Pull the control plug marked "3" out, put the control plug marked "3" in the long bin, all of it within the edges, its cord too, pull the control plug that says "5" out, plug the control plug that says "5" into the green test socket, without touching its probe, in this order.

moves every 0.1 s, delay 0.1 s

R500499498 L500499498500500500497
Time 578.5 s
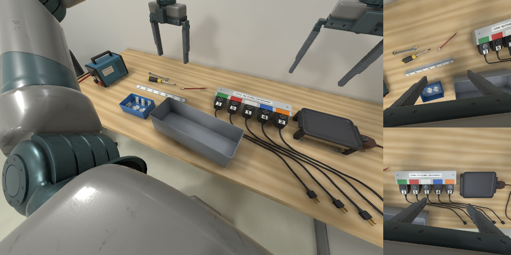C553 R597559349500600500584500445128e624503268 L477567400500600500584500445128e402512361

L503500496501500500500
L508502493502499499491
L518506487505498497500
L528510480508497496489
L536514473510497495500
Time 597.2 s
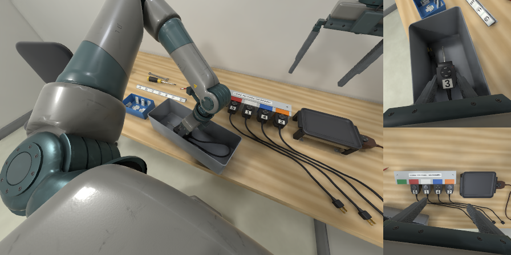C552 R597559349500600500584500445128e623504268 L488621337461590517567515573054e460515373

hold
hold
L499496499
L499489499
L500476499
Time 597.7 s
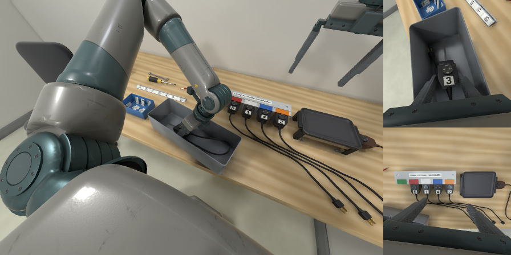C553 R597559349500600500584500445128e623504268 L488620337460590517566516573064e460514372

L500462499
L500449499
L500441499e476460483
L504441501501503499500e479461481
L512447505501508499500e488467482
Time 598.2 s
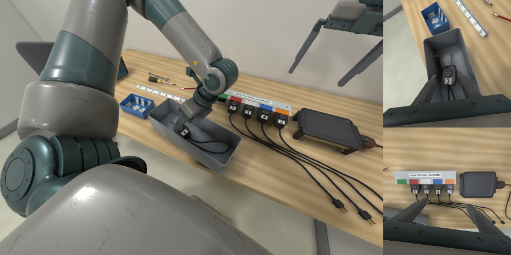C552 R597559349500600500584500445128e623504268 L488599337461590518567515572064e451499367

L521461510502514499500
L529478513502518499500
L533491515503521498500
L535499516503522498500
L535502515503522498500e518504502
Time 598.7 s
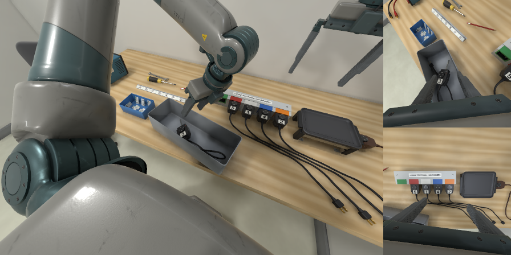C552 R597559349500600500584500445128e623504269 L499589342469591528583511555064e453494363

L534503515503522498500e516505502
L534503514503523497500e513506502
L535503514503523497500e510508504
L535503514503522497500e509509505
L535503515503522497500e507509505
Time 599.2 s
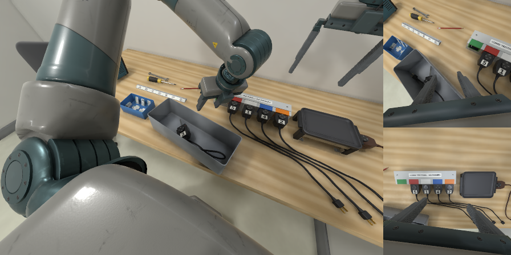C552 R597559349500600500584500445128e623503268 L514590349484590540597507524064e460495364

L535503515502522497500e505510505
L535503514503522497500
L535503513503522497500
L535503513503523497500
L536505515503523497500
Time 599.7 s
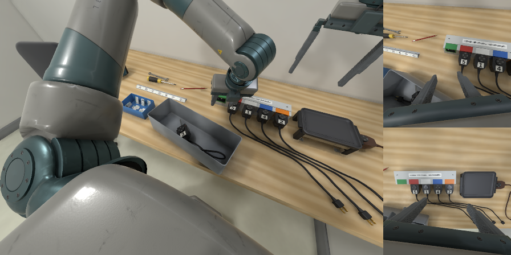C552 R597559349500600500584500445128e623503268 L530592356502589546599503490064e463499366

L537509516502522497500
L535517518502520497500e502520509
L531524521502516497500
L523526519502511498500
L514522514
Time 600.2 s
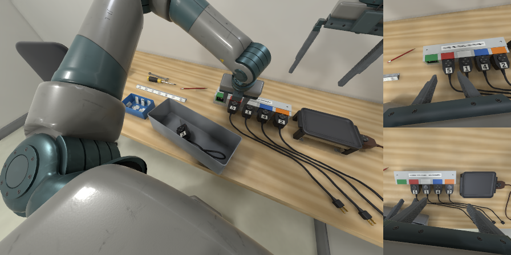C552 R597559349500600500584500445128e623503268 L547600365519587545592501460064e464509370

L506514508501503499500
L502507503
hold
hold
hold
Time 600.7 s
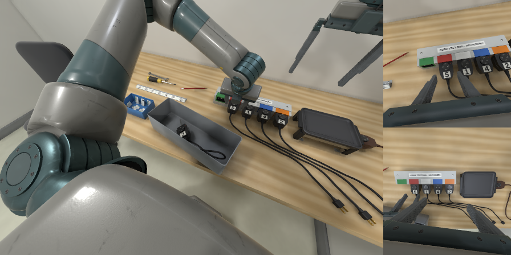C552 R597559349500600500584500445128e623503268 L549604367521587545590500457064e465512371

L501505502
L502511506
L504520510
L505525513
L505526513
L505524513
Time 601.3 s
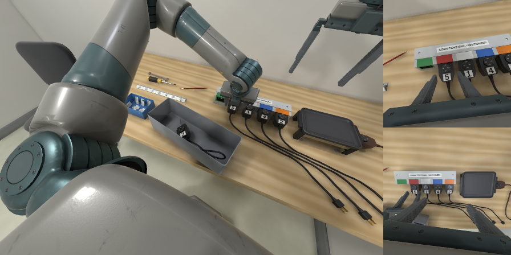C552 R597559349500600500584500445128e623503268 L550610370521587545591500457064e466517373

L504520510
L504515508
L502509504
hold
hold
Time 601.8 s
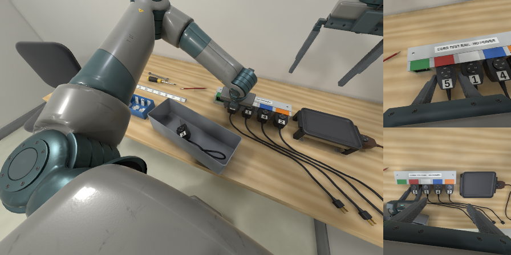C553 R597559349500600500584500445128e623503268 L552619375521587545591500458064e467524374

hold
L499499499500500500460
L499499499500500500460
L500499499500500500460
L500499499500500500490
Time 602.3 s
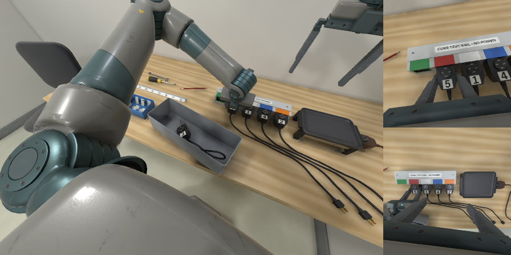C553 R597559349500600500584500445128e623503268 L552620375521587545591500458055e468524374

L500499499500500500490
L500499499500500500490
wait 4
L498499494e503498499
L495499488
L492499481
L489498474
L487498470
L487498469
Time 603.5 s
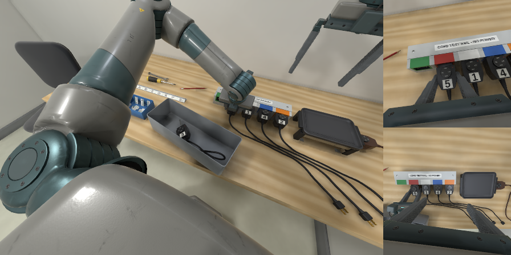C553 R597559348500600499584500445128e623503267 L550620371521586547591500458055e467523373

L486498467
R499498498 L484499465
R500499499 L481499471
L477500480e493498501
L471500494e480498503
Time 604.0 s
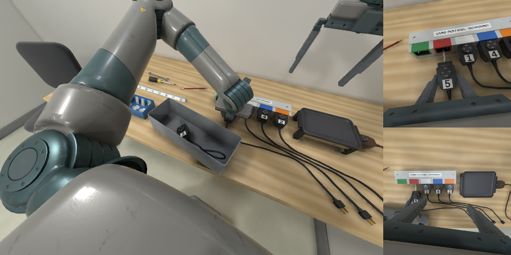C552 R597559349500600500584500445128e623503268 L544619360521586546590500457055e469523374

L468499506e469498504
L467499513
L468499514
L474499511
L481498508
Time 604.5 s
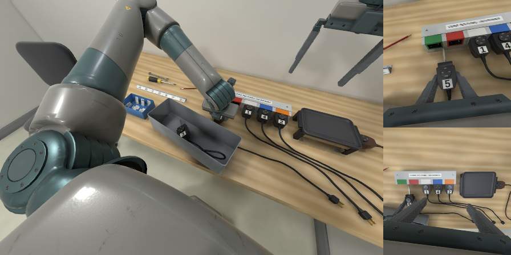C553 R597559349500600500584500445128e623504268 L530620362521587545590500457054e453523376

L490499504
hold
L499499499500500500500
hold
hold
L502498504501500499500
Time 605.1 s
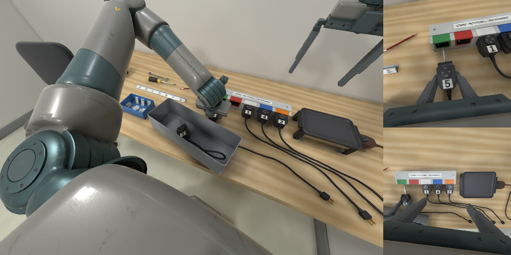C553 R597559349500600500584500445128e623504268 L526620364521587545591500458054e450523376

L504498509
L506498513
L507498515
L508498517
L508498518e500497499
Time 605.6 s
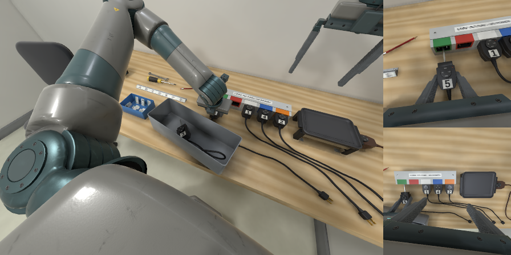C553 R597559349500600500584500445128e623503268 L528620368522586546591500458054e449523376

L509499519
L509499519
L510499520
L510499522
L511499523
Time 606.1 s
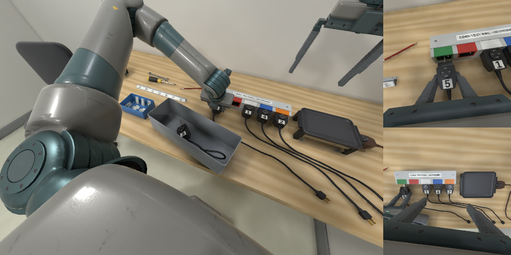C552 R597559349500600500584500445128e624504269 L532620377521587545591500458055e449523376

L512499525502500499500
L511499523
R500500500 L509499519
hold
hold
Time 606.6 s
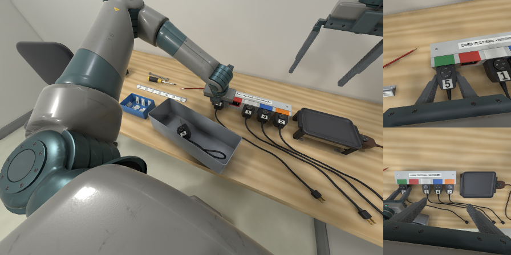C552 R598559349500600500584500445128e624504269 L535620383521587545591500458055e449523376

R501500500 L504499507
L502499503
L501499500
L500499498
L500498497
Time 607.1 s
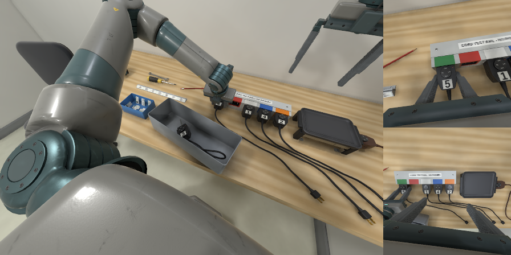C552 R598559349500600500584500445128e623504269 L535620383521587545591500458054e449523376

hold
hold
L500498498501500499510
L500498497
R500499498
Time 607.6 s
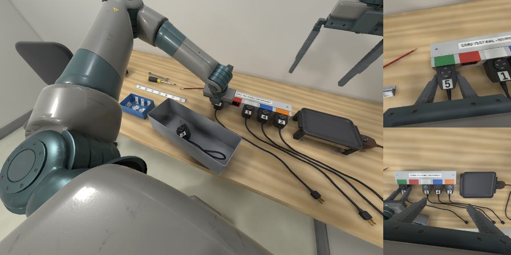C553 R597559349500600500584500445128e623503268 L535620383521586546591500458065e448523376

hold
L500498499
L499493496
L497486492
L494477487e497483495
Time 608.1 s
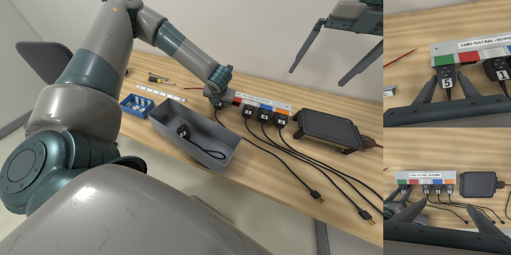C553 R597559349500600500584500445128e623503268 L535619382522586546591499458064e448523376

L492470483500500500508
L491463481
L491459479500500500514
L490452478
L489448476500500501510e489465485
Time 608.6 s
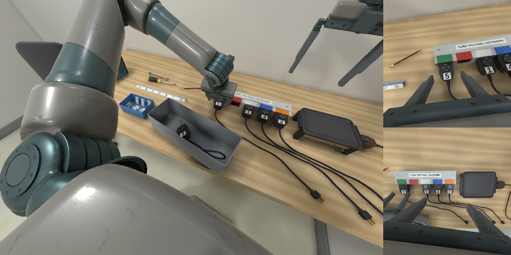C552 R597559349500600500584500445128e623503268 L532606375522586546591499458087e444514373

L489449477e489465484
L491454478500500501503e490469485
L493466484e492479489
L496477489e495487493
L498488494e499493496
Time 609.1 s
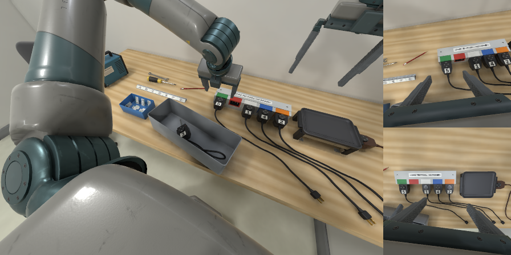C552 R597559349500600500584500445128e623504269 L527585366522586546591500458100e439500367

hold
hold
hold
hold
hold
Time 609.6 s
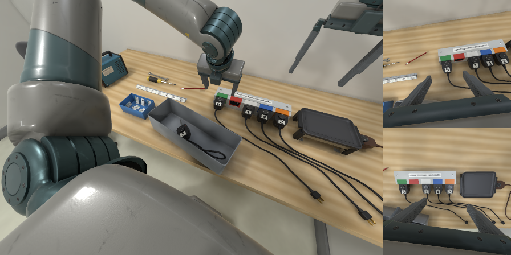C552 R597559349500600500584500445128e623504268 L527582365522586546591500458100e438497365

hold
hold
hold
hold
hold
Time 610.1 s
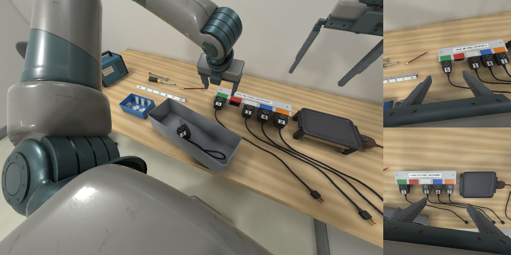C552 R597559349500600500584500445128e623504268 L527582365522586546591500458100e438498365

done
